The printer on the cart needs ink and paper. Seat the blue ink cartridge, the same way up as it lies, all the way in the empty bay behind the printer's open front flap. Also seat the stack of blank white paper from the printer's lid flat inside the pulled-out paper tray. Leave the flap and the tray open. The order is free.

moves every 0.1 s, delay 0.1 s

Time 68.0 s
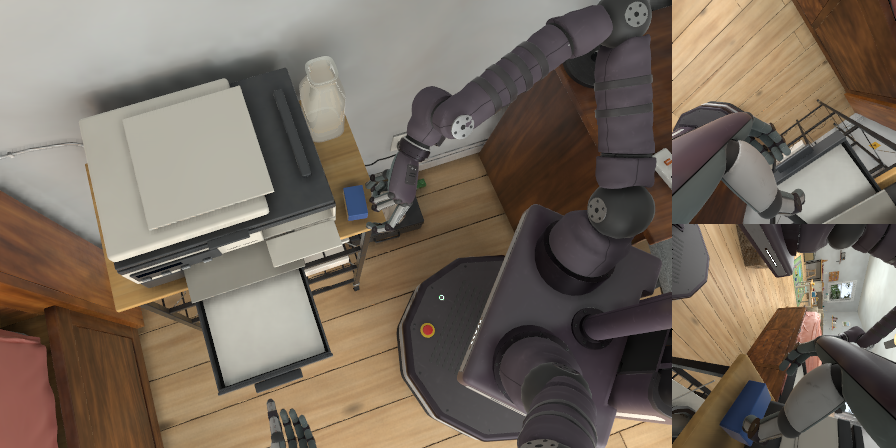C573 R519757346431571487520501402080t538497638i523592641m506592640r491532570l478532563e632690410 L474749237470537588488407535050t515491639i521426641m504426640r487425636l472422621e563655222

R496495513499504500500t478496501
Rt480496501
Rt490498500
hold
hold
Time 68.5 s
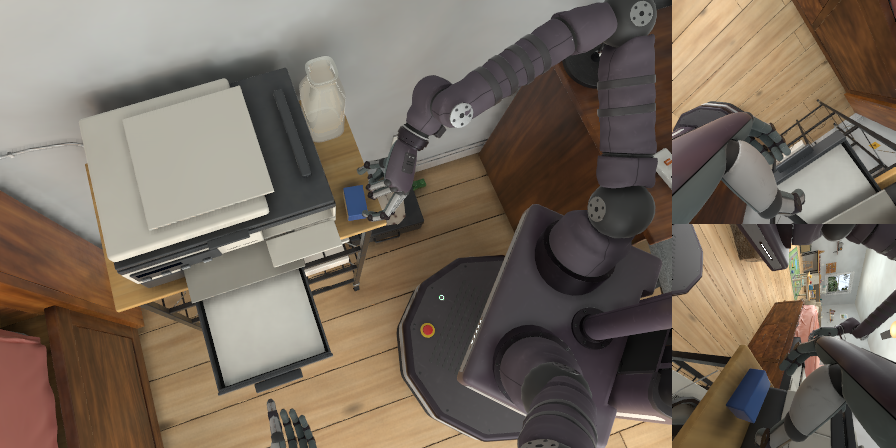C573 R518756350430571488517500401085t515492640i523592641m506592640r491532570l478532563e633690411 L474749237469537588488407535050t515491639i521426641m504426640r487425636l472422621e563655222

R499508499
R496517498
R494522498
R494522498
R494518498
R495516499
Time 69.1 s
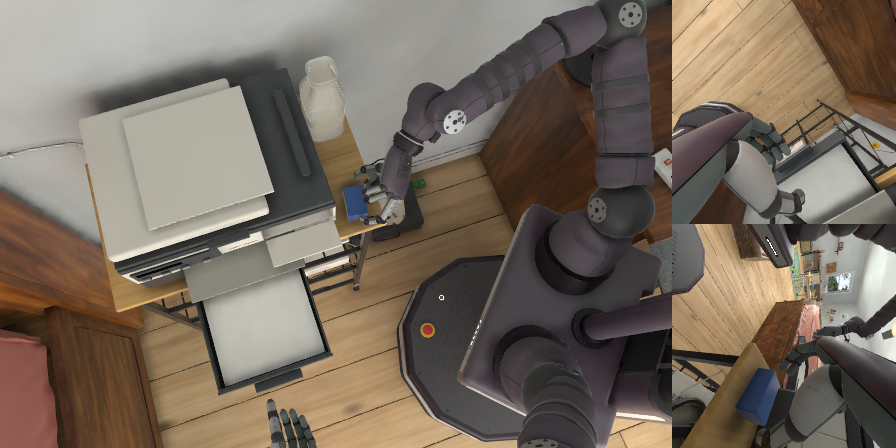C573 R516763349430571488517500401085t515492640i523592641m506592640r491532570l478532563e629693412 L474749237469537588488407535050t515491639i521426641m504426640r487425636l472422621e563655222

R495514499
R495513499
hold
hold
R501500500
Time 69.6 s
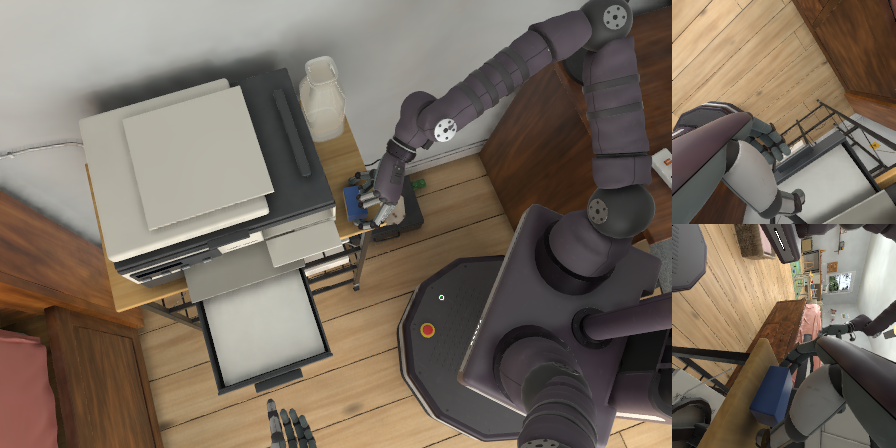C573 R513769349430571488517500401085t515492640i523592641m506592640r491532570l478532563e625695412 L474749237469537588488407535050t515491639i521426641m504426640r487425636l472422621e563655222

hold
hold
Rt500512500i500489500m500488500
hold
Rt500511500i500489500m500488500
Rt500504500i500499499m500499499
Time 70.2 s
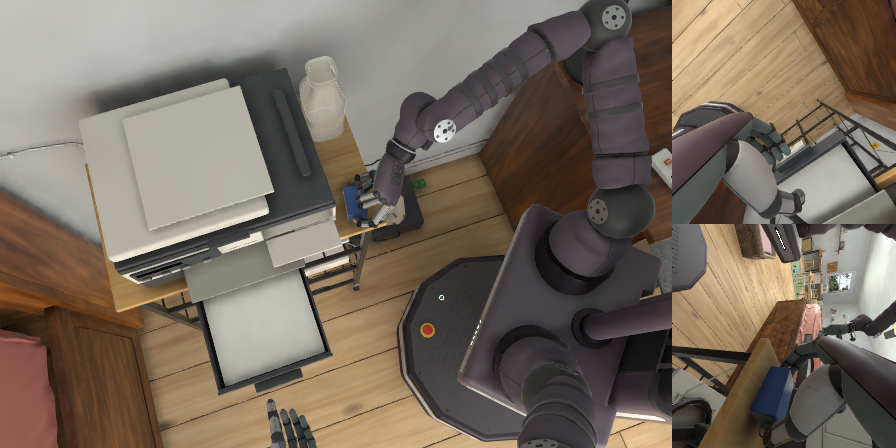C573 R513769349430571488517500401067t515500640i524582641m506582641r491532570l478532563e625695412 L474749237469537588488407535050t515491639i521426641m504426640r487425636l472422621e563655222

Rt500513500i500495498m500495498r500500498l500501497
Rt501524499i499490498m500490497r500500496l500500497
Rt501526498i499487498m500487497l500500497e500504502
Rt501527498i499485498m500485497r500501496l500501497e501512505
Rr500501496l500501497e504520509
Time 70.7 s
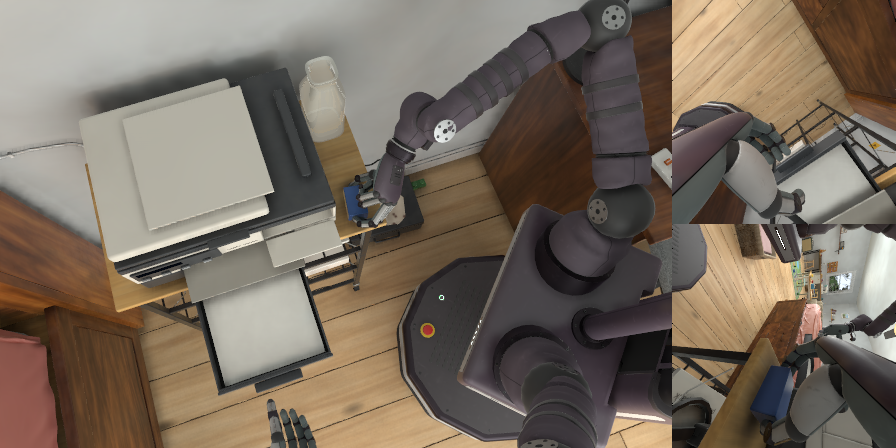C573 R513769349430571488517500401064t515502640i524582640m507582640r491533565l478532559e626697413 L474749237470537588488407535050t515491639i521426641m504426640r487425636l472422621e563655222

Rl500501497e505526511
Rm499486497r500501497l500501497e505530512
Re504531511
Rr500501497l500501497e504535511
Re503538510
